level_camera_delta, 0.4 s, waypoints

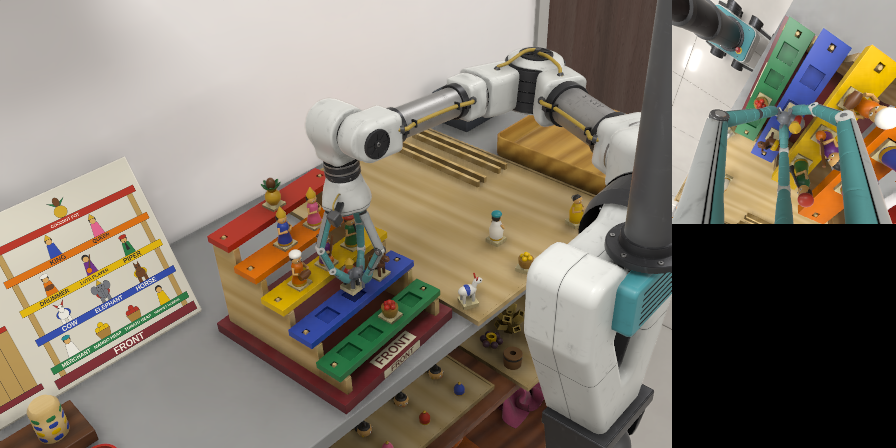R -41 864 1070, 4 100 -5, -73 6 68, 23, tips 0 -18 198, 16 9 199, -16 9 199. Base. Camera 1028, -5 57 82, 100 9 0

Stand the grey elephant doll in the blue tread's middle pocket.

R500506499500500500486t500504499i491496498m508497498 B500500500
